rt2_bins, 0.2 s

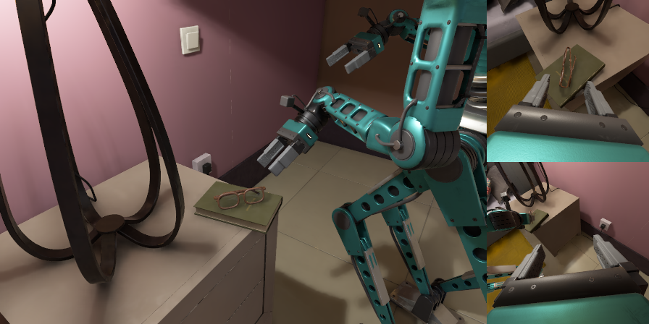R 437 -68 273, 29 80 -53, 94 -35 -1, 94. L 322 320 108, 13 77 -63, 91 -34 -23, 67. Camera -178 791 503, 68 -54 -49, -62 -79 0

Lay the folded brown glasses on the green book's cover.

0 128 128 128 128 128 128 0 121 109 147 128 128 128 0
